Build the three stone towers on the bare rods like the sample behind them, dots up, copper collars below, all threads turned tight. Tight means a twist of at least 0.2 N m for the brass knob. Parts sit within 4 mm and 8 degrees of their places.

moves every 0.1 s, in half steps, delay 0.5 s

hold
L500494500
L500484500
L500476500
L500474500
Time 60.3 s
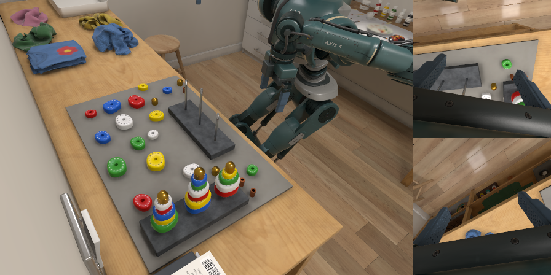C544 R495610591500600500523500403110e555554636 L556625423501600500522500403110e626579400

L500480500
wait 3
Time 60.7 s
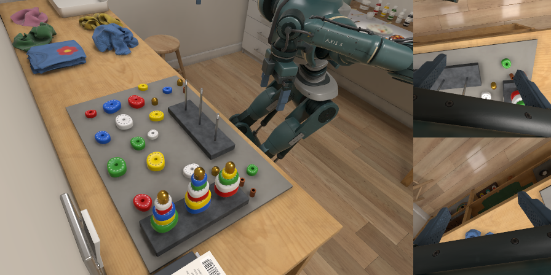C544 R495610591500600500523500403110e555554636 L556623423501600500522500403110e626578400

B501501501
B502505502
L500500500 B504511504
B507516505
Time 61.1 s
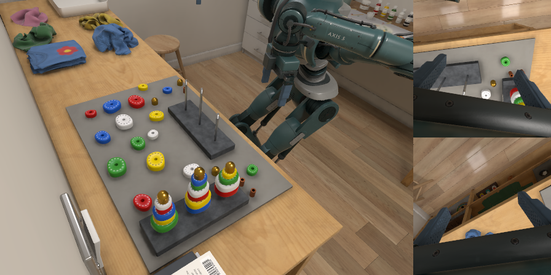C544 R495610591500600500523500403110e555554636 L556619423501600500522500403110e626575401

B509521507
B511525509
B512528511
B514532512
B515535513
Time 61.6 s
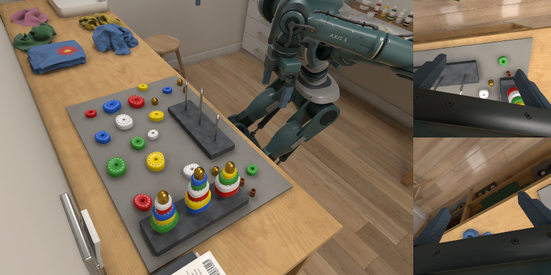C544 R494610587499600500524500403110e554554634 L556619419501600500523500403110e627575399

B516536513
B516537513
B516537513
B516537514
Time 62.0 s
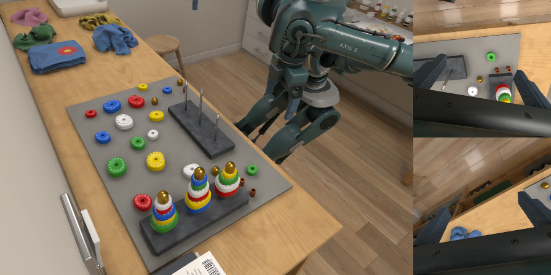C544 R491610572499600500527500404110e549554621 L557619406501600500526500403110e628575389

B515535514
B514533512
B513531511
B512527510
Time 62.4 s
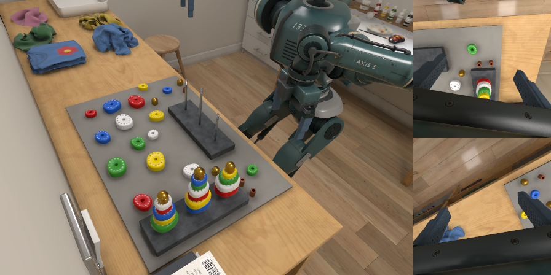C544 R486610550500600500531500405110e543554602 L559619387501600500530500405110e631575373

B510523509
B508519507
B506514505
B504509503
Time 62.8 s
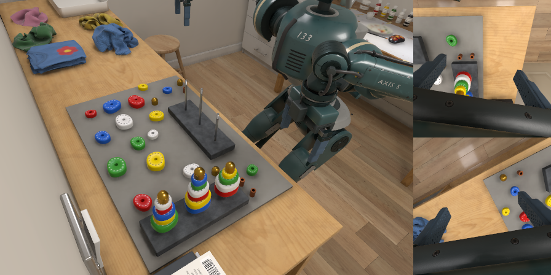C544 R483610529500600500534500406110e537554583 L562619369501600500533500406110e635575357

hold
hold
hold
hold
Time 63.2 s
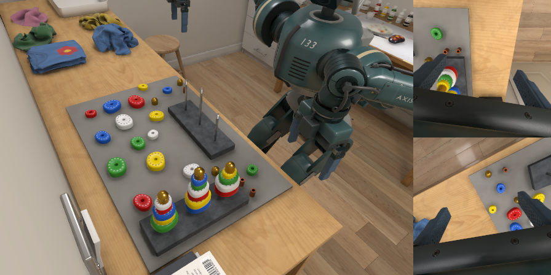C544 R481610516500600500537500407110e534554570 L565619358501600501536500407110e637575347

R501500502
R499498507498502501500
R499496512498506501500
R500494516498508501500
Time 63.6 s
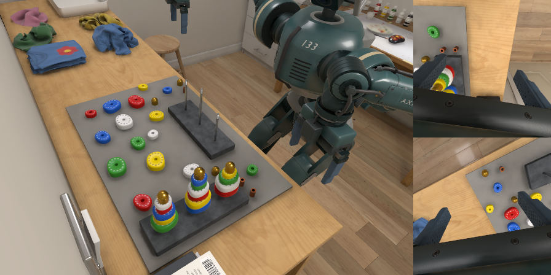C544 R481610514500600500537500407110e534554567 L565619356501600500536500407110e638575344

R501492522496510502500e517504516
R501492527495512503500e522506520
R503492530495512503500e524510523
R504494532495514503500e523514526
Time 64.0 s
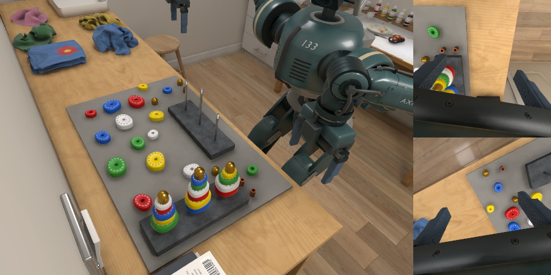C544 R481610515499600499536500407110e534554568 L565619356501600500536500407110e638575345

R505496534492516502500e525518530
R506496536489516501500e526522531
R506498537489516501500e527528533
R506500536489518501500e527532533
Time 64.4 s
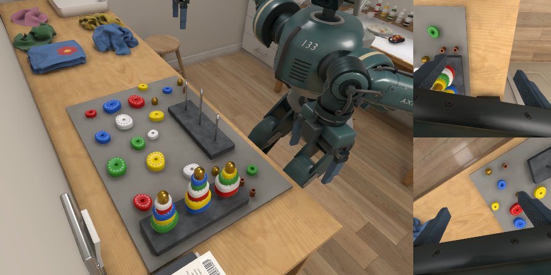C544 R481608520497600496529497404110e537555571 L565619356501600500536500407110e638575345

R508504532487518500500e526536531
R509508529486516499500
R511510524486514499500
R509512518484514500500
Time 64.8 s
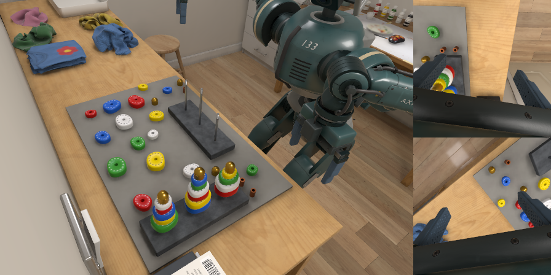C544 R482607527495599490517491402110e543559578 L565619356501600500536500407110e638575344

R508516511483512498500e512552527
R506518503482510496500e503556523
R504518495482508496500e496558518
R504518486484504495500e491558514
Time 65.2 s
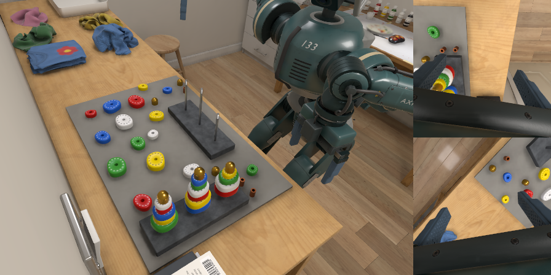C544 R484608534493598480505481402110e548567585 L565619356501600501536500407110e638575345

R504518478484502495500e484558509
R502516470486500496500e477554503
R501512463486496496500e470550498
R500512457488492495500e463548495
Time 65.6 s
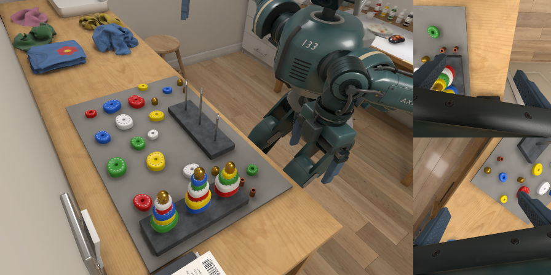C544 R486612536493594468496468405110e551579591 L565619356501600500536500407110e638575344

R498510454490488494500e455542488
R496508450493486495500
R497506447494484494500e447530477
R497502445497482495500e446516472 Le500498500
